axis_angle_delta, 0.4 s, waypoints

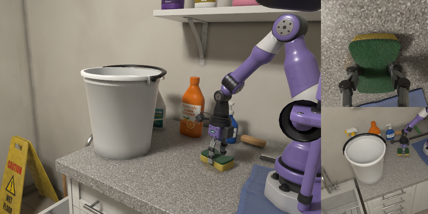R 234 -65 22, -1 -1 -100, -34 -94 1, 43. Camera 25 640 374, 51 -82 -26, -84 -53 4

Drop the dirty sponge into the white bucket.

position: 2.1 5.6 -0.1; rotation: 0.89 -0.40 -0.20 0.5; gripper: 4.1
